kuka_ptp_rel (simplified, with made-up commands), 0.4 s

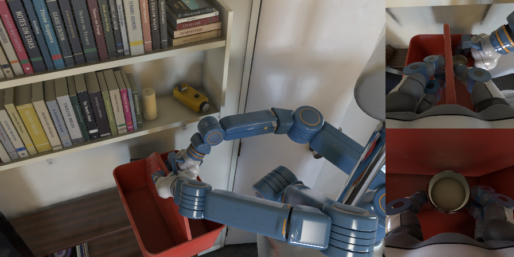R joints -46 91 73 65 109 -59 -101, 110 487 313, -27 50 -82, 88 48 0, 63, tips 0 -46 116, 14 43 117, -13 38 118. L joints 33 -60 -49 130 1 44 22, 24 495 441, 71 38 -59, 47 -88 -1, 2, tips 0 13 115, 15 -15 116, -15 -10 120. Torso joints 456. Camera -539 396 1182, 72 4 -69, 6 -100 0

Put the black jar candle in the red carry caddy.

R: PTP_REL {A1 -0.09, A2 0.06, A3 -0.15, A4 0.04, A5 -0.15, A6 0.04, A7 0.04}
R: GRIP(59.3)
R: SET_thumb({thumb_x 0.0, thumb_y -1.4, thumb_z 0.1})
R: SET_index({index_x 1.2, index_y 0.5, index_z 0.2})
R: SET_middle({middle_x -1.1, middle_y -0.1, middle_z -0.8})
L: PTP_REL {A1 -0.04, A2 0.03, A3 -0.05, A4 -0.04, A5 0.00, A6 0.00, A7 -0.02}
L: GRIP(0.0)
L: SET_thumb({thumb_x 0.0, thumb_y 0.0, thumb_z -0.9})
L: SET_middle({middle_x -0.5, middle_y -0.1, middle_z -0.7})
